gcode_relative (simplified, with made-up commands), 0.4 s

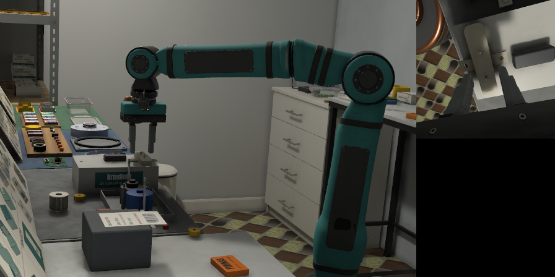R 513 -205 98, 0 0 -100, 99 11 0, 38. Base. Camera 708 1407 465, -22 -95 -20, -98 21 6

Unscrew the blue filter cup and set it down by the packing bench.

G91 G1 X7.6 Y59.6 Z26.5 A-0.1 B0.0 C-8.4 S69.9
